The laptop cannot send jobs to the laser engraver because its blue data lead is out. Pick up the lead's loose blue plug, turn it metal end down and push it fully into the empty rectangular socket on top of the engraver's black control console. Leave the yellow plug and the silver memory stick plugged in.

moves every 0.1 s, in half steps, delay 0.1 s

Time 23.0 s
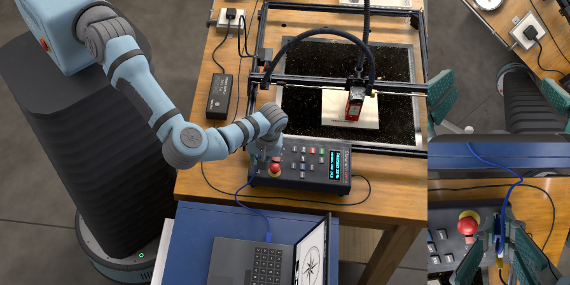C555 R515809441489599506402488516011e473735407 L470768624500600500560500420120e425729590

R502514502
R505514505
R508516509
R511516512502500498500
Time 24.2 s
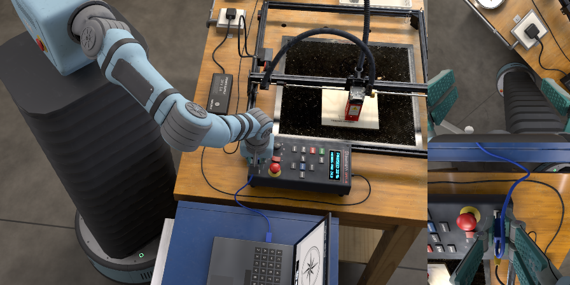C555 R514810441502599513401500514011e478716406 L469768624501600500560500420120e425729590

hold
R508510498
hold
L504502501
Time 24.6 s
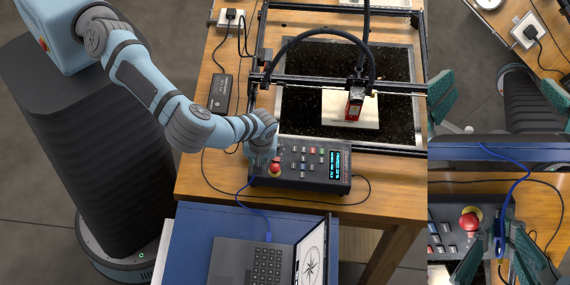C555 R516810442500599514401498514011e478716406 L470768624500600500560500420120e425729590

R504508499498502498500
R504508499498504500500
R504510497
R502514498500502502500
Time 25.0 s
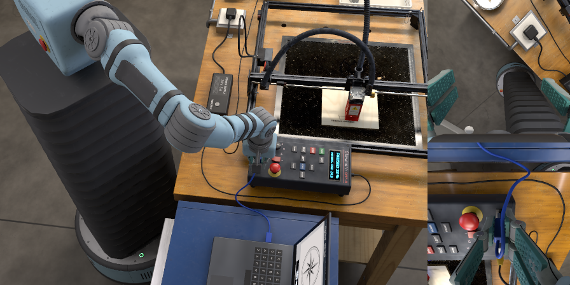C555 R516810442500599512401499515011e478716406 L470768624500600500560500420120e425729590

R502514500
hold
hold
hold
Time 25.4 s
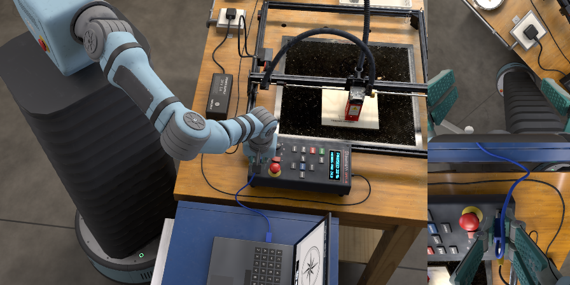C555 R516810442500599512401499516011e475721404 L470768624500600500560500420120e425729590

R503504495500502500500
R504500497e532440516
R504498499e518468511
R500498500e500502500
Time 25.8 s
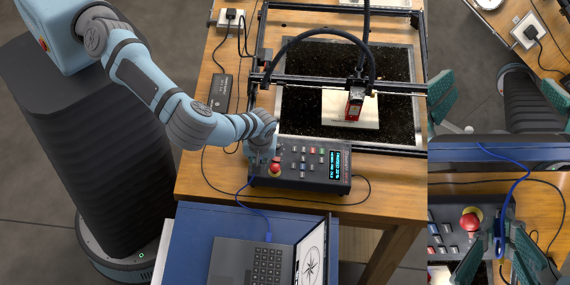C555 R516810442501599512401499516011e478715406 L470768624500600500560500420120e425729590

R498500500e493510495
R496500499500500500500e498506498
Re500502500
hold
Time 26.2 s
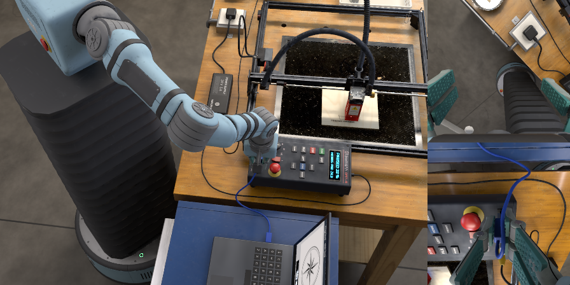C555 R516810442500599512401498516011e478715406 L471768624500600500560500420120e425729590

hold
hold
R502498500498500500500
R504494499e505494503
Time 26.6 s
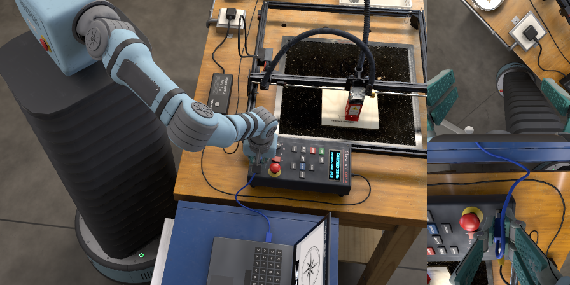C555 R516810441500599512401498516011e478715406 L471768624500600500560500420120e425729590

R502490500496500501500e507488505
R500490500
hold
hold
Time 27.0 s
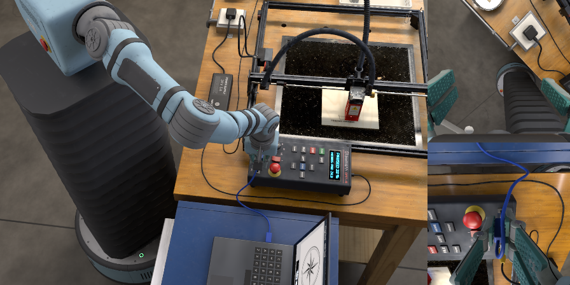C555 R516808441500600509401498517011e479714407 L471768624500600500560500420120e425729590

R500500498500500500500
hold
hold
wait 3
R500498498501500504500e483532489
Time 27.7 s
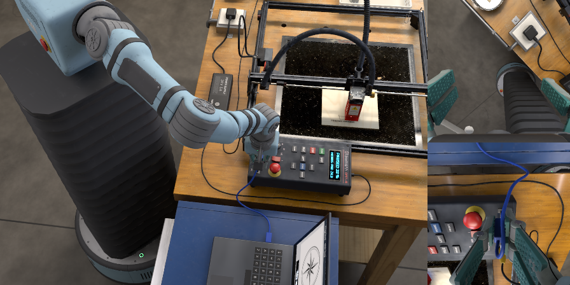C555 R516808441500600509401498517011e479713407 L471768624500600500560500420120e425729590

R498500500504500507500e471558486
R494506501508502509500e480546492
R494508499509502506500
R496506501509502502500
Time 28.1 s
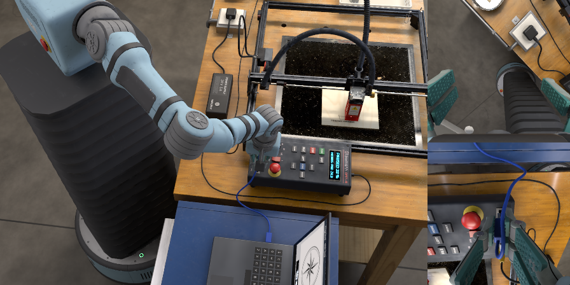C555 R516808441495599512402493517011e475721405 L471768624500600500560500420120e425729590

R498504500508502500500
hold
hold
hold
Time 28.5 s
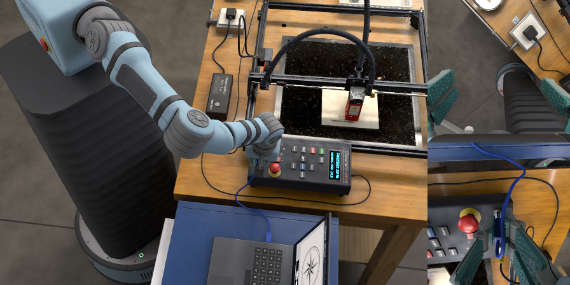C555 R515809441494598518402491518011e476720405 L471768624500600500560500420120e425729590

hold
R500502500
R498504498
R498506498502500498500
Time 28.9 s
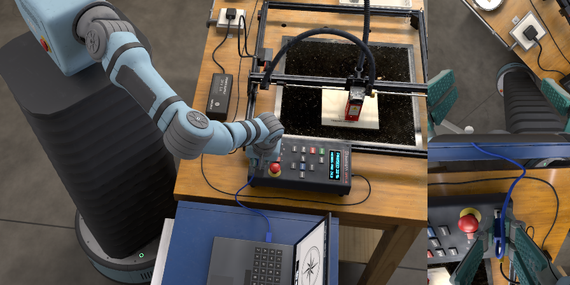C555 R516809441494598518402491518011e476720405 L471768624500600500560500420120e425729590

R500504500
R502504500502498500500
R502506502
R502508502502500500500
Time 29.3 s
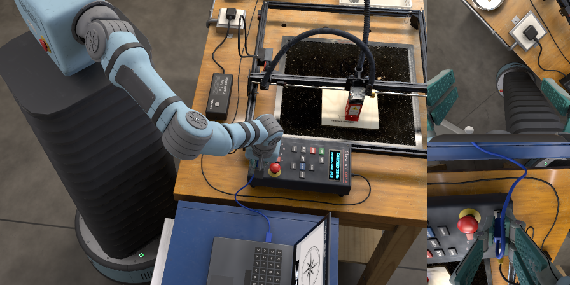C555 R515810441494598520402491516011e475721405 L470768624500600500560500420120e425729590

R500510502
R500510500502502498500
hold
R502510502500500500500
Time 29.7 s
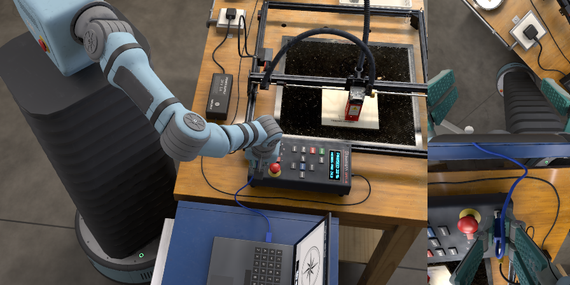C555 R515810441495598521402492517011e475721404 L470768624500600500560500420120e425729590

hold
hold
R500504500
R500500500
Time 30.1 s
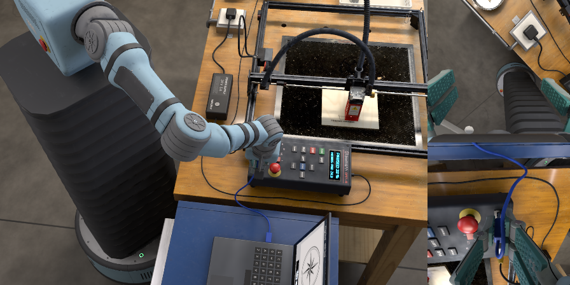C555 R515810441495598520402491517011e475722404 L470768624500600500560500420120e425729590

R502500500498500500500e504492501
Re493512497
hold
R500502500
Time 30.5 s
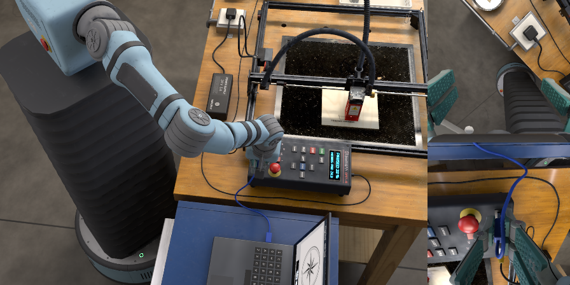C555 R516810441494598520402491517011e476719405 L471769624500600500560500420120e425729590

R500502500
R500504500
R500504500502500500500 L500500500
hold
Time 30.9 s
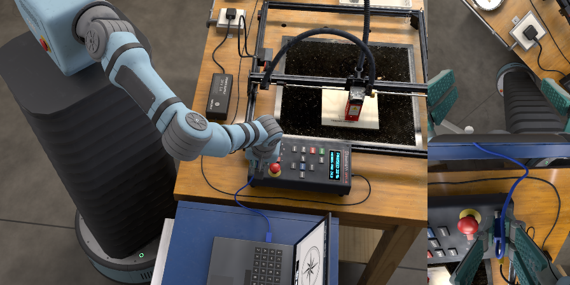C555 R515810441495598520402491517011e475721404 L471768624500600500560500420120e425729590

R500502502
R500504502
L500500500
hold
